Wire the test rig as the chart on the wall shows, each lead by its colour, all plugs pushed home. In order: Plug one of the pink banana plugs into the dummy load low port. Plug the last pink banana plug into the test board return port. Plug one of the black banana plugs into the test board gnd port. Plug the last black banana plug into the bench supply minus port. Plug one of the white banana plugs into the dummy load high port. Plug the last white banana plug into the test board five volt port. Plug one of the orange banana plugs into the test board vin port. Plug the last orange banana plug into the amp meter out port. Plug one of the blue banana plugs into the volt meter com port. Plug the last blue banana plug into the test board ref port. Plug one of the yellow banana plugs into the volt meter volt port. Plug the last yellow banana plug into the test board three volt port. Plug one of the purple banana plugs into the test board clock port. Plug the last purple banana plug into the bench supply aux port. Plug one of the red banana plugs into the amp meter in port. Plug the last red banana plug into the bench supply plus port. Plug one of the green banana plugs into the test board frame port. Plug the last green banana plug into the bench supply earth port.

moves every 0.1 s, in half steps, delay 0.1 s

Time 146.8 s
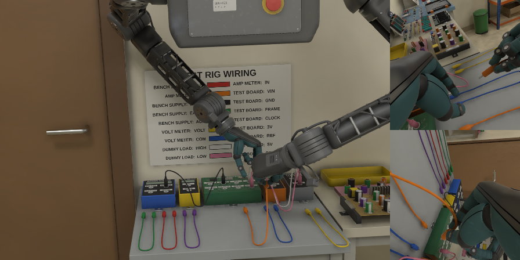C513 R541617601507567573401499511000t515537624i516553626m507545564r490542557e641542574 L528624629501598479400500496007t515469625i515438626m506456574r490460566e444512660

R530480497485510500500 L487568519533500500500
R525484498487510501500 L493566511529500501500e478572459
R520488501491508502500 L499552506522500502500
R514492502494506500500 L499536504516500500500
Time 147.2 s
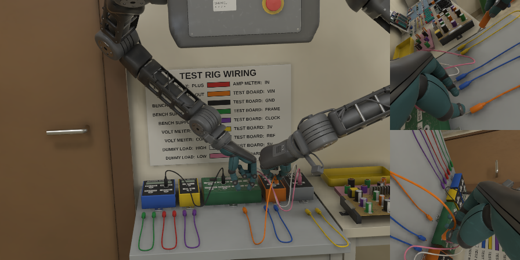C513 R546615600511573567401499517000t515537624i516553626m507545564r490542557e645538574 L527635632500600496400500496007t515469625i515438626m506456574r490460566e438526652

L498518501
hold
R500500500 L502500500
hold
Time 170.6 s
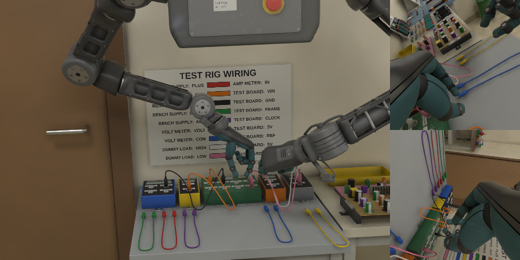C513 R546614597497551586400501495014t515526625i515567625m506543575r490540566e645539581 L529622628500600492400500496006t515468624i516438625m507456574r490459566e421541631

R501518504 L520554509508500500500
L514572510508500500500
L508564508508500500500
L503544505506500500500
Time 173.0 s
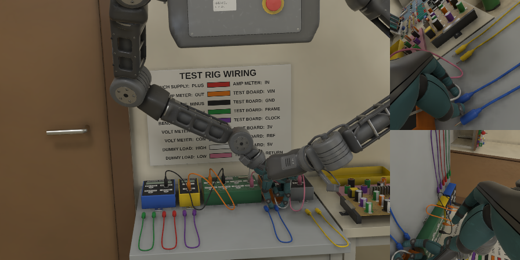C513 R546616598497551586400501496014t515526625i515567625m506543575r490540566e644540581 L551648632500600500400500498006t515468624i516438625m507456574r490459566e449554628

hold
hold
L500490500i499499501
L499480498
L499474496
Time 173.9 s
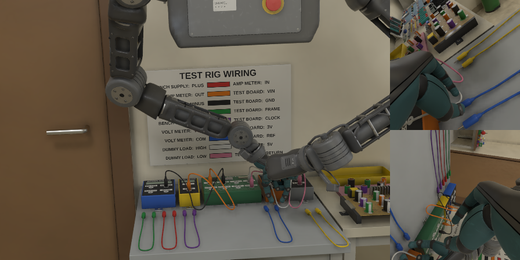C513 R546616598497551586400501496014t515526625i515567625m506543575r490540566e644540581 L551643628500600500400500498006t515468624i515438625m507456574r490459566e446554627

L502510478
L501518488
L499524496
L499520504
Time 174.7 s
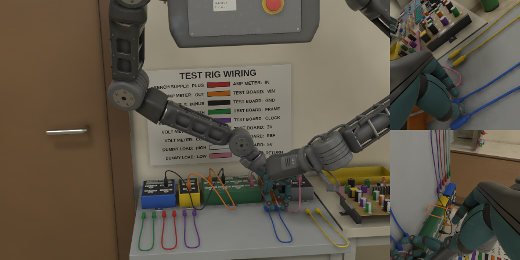C513 R546616598497551586400501496014t515526625i515567625m506543575r490540566e644540581 L551647629500600500400500498006t515468624i515438625m507456574r490459566e448555626

L498502522e505488522
L498504514e504490516
hold
L500502498
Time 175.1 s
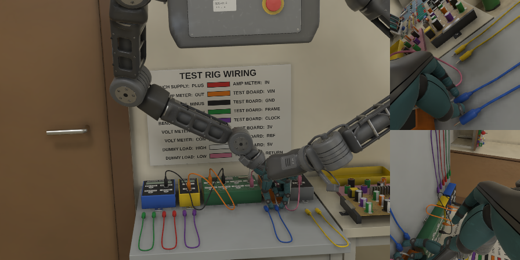C513 R546616598497551586400501496014t515526625i515567625m506543575r490540566e644540581 L551648632500600500400500498006t515468624i515438625m507456574r490459566e449553629

hold
Li500499501
hold
Lt500495500i500503501
Li500504500
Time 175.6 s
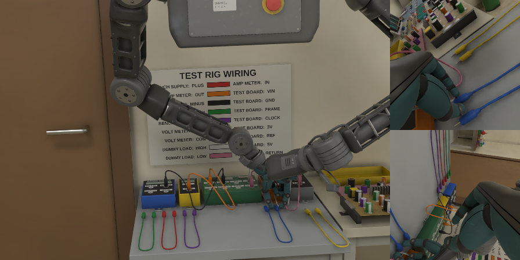C513 R546616598497551586400501496014t515526625i515567625m506543575r490540566e644540581 L551648632500600500400500498004t515467624i516440626m507456574r490459566e449553629

L498504500t500495500i501506500
L498504500500500500500t500499500
L496504499t500495499i501507498
Lt501489497i502511496m500500497r500500497
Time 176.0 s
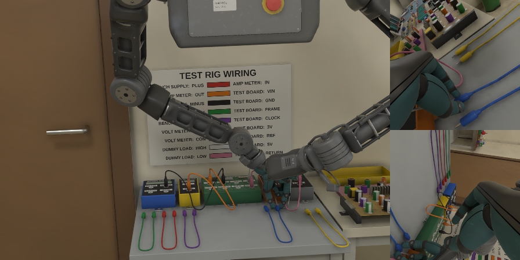C513 R546616598497551586400501496014t515526625i515567625m506543575r490540566e644540581 L551648632500600500400500498001t515465625i516443626m507456574r490459566e449554629

L497504497t501487496i502513495
R500502502 L497498489i502512496m500500497r500500497
R500504502 L498490477498500500500m500500497r500500497
R499506506502500500500 L500474469492500500500m500500497
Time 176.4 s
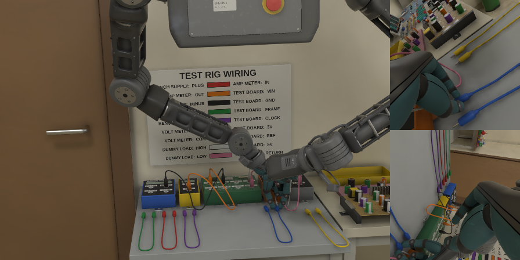C513 R546616598497551586400501496014t515526625i515567625m506543575r490540566e644540581 L551647629500600500400500498000t515464625i516443626m507456570r490459562e448554628

R500506508 L501458473485500500500m500500497r500500497
R499506510 L502446484475500500500
R500506508 L501442490468498498500m500500497r500499497
R500508508500500502500 L498442493463498499500
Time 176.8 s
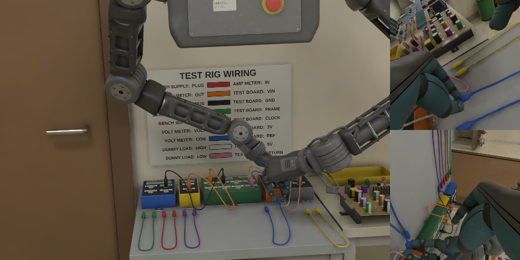C513 R546618600497550586400501496014t515526625i515567625m506543575r490540566e644541582 L551637625501599484400500497000t515464625i516443626m507456567r490459559e446550633

R500508508 L492444492463498499500m500500497r500499498
R500508508 L484454483465500499500
R498508508 L475466475465500499500m500499498r500499498
R499506506502500500500 L474482473469498498500
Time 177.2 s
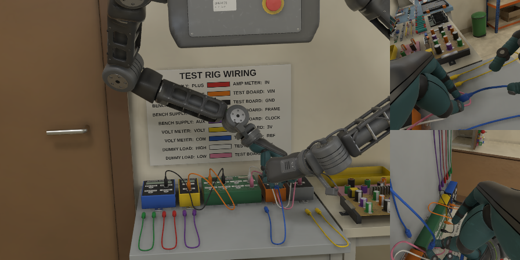C513 R546619602496550586400500496014t515526625i515567625m506543575r490540566e643541583 L548627620501592460400500497000t515464625i516443626m507456564r490458556e442544639

R499504504 L478494480478498498500
L487500486488500499500
hold
hold
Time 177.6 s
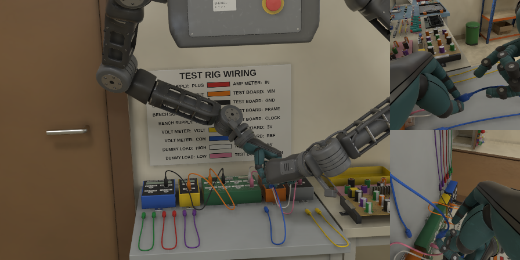C513 R546620602496549587400500496014t515526625i515567625m506543575r490540566e643542583 L545626617503587450400501496000t515464625i516443626m507455563r490457555e439545637

hold
hold
R499502504t500502500
R495516526t500506500i500495500
R490528545
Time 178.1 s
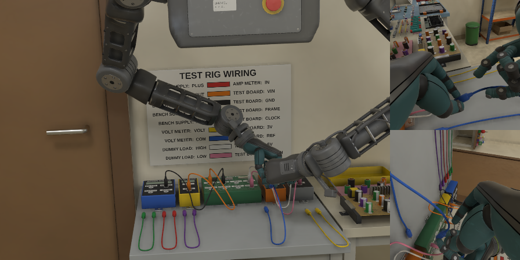C513 R545621604496550587400500496011t515528625i515566625m506543575r490540566e643542583 L545626617503587450400501496000t515464625i516443626m507455563r490457555e439545637

R490522539t500505500i500495500
Rt500505500i500495500
Rt500505500i500495500
Rt500505500i500494500
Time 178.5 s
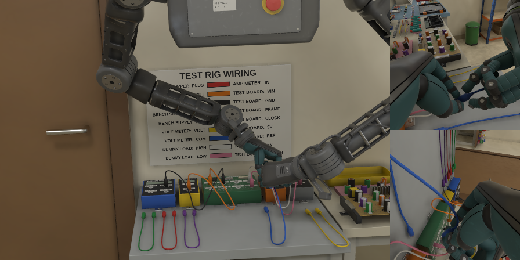C513 R544624609496550587400500496000t515536625i516558626m506543575r490540566e641544585 L545626617502587451400501496000t515464625i516443626m507455563r490457555e439545637

Rt500505500i501494500
Rt500501500i501494500
Rt501505498i501495498m500500499
Rt501509497i501493497m501500497r500500497
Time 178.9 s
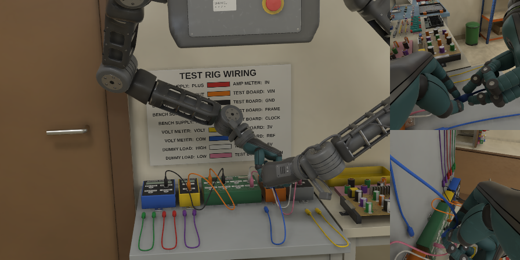C513 R544624609496550587400500496000t515536625i516555626m506543574r490540566e641544585 L545626617503587451400501496000t514464625i516443626m507455563r490457555e439545637

Rt501509497
Rt501510497i502491497m500500497r500500497
Rm500500497r500500497
Rm500500497
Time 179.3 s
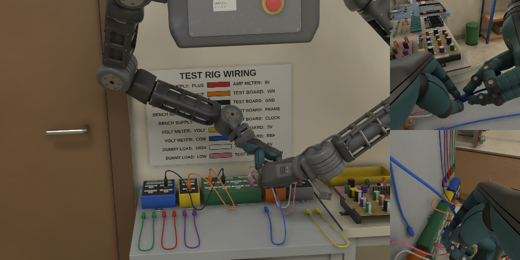C513 R544624609496550587400500496000t515538624i517555626m506543570r490540562e641544585 L545626617502587451400501496000t514464625i516443626m507455563r490457555e439545637

Ri501491497m500500497r500500497
Lt502489497
Rm500500497r500501497 Lt501495498i501506498
Lt500501500i500499500
Lt500502500i500497500
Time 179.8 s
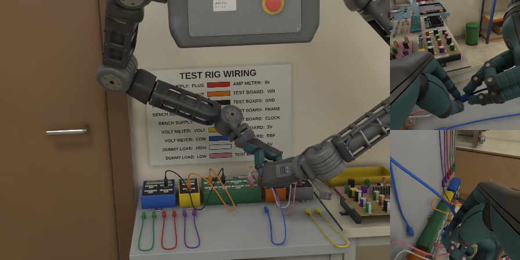C513 R544624609496550587400500496000t515538624i517555626m506543566r490541558e641544585 L545626617502587451400501496001t514465625i516442626m507455563r490457555e439545637

Rm500501498r500501499 Lt500504500i499496500
Lt500505500i499495500m500501503r500501503
Lt500503500i499497500m500502504r500502506
Lt501500500m500503505r500503506
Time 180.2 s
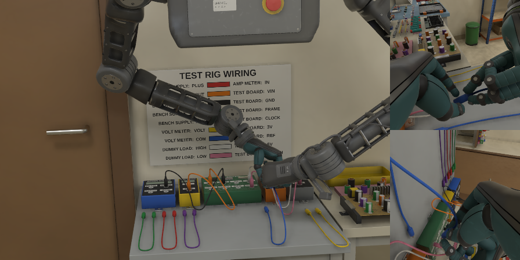C513 R544624609496550587400500496000t515538624i517555626m506544564r490542557e641544585 L545626617502587451400501496007t514470625i515437626m507457567r490459560e439545637

Lm499500506r500501506
Lr500500505
Lm500499504
R502492486494504500500
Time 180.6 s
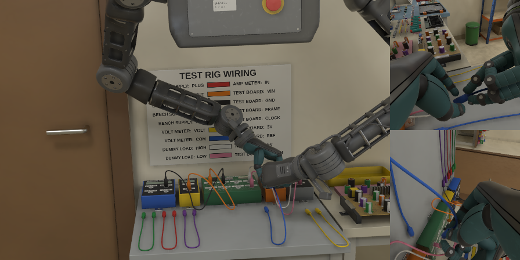C513 R544624609496550587400500496000t515538624i517555626m506544564r490542557e641544585 L545626617502587451400501496007t515469625i515437626m506457572r490460565e439545637

R504478468487512503500 Lm500500502
R510472459483516502500 L495486503506500501500
R517474465483514502500 L487468509516500502500e479468526
R526478480485514502500 L472464522526500503500m500500501
